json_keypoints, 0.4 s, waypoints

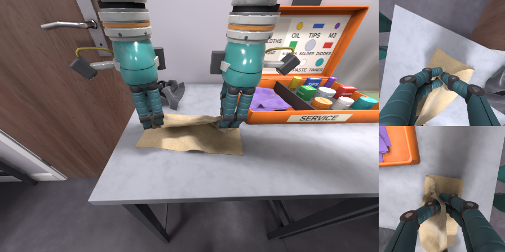R 405 -79 53, 1 0 -100, -100 0 -1, 0, tips 0 -8 146, 12 3 147, -12 5 148. L 405 81 55, 0 0 -100, 93 37 0, 0, tips 0 7 144, 12 -7 144, -12 -5 142. Base. Head 0 42. Camera 192 0 228, 74 0 -67, 0 -100 0
{"right": {"points": [403.3, -79.6, 172.6, 414.5, -79.3, 52.7, 394.5, -79.3, 52.5], "thumb": [0.0, -7.9, 145.8], "index": [11.5, 3.1, 147.1], "middle": [-11.5, 4.6, 147.7]}, "left": {"points": [404.6, 81.0, 175.2, 414.1, 84.4, 55.2, 395.5, 77.1, 55.2], "thumb": [0.0, 7.3, 144.2], "index": [11.5, -6.7, 144.4], "middle": [-11.5, -4.9, 142.3]}, "base": [0.0, 0.0, 0.000], "head": [0.001, 0.734]}

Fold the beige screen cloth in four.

{"right": {"points": [398.8, -79.5, 154.5, 409.9, -79.2, 34.6, 389.9, -79.1, 34.4], "thumb": [0.0, 14.9, 133.2], "index": [11.5, -15.0, 137.6], "middle": [-11.5, -14.7, 137.8]}, "left": {"points": [399.2, 81.8, 153.8, 408.5, 84.5, 33.8, 389.8, 77.3, 33.8], "thumb": [0.0, 1.6, 141.9], "index": [11.5, -1.4, 142.7], "middle": [-11.5, 1.3, 139.8]}, "base": [0.0, 0.4, 0.000], "head": [-0.002, 0.734]}
